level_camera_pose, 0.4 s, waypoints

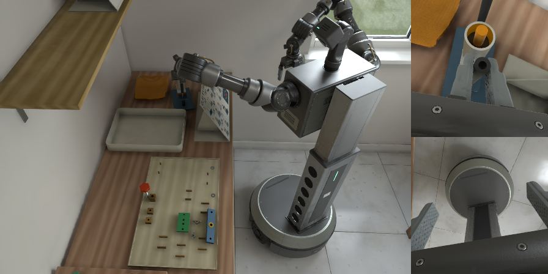R 443 1069 1463, 0 100 0, 89 0 46, 110. L -157 1048 1430, -13 71 69, 98 0 19, 16. Base. Camera 2063, -2 73 68, 100 2 0
R611767616500600500589500546110 L461762607487571569598500519016 B500500500

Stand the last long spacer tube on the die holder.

L461771608487571570598500519013
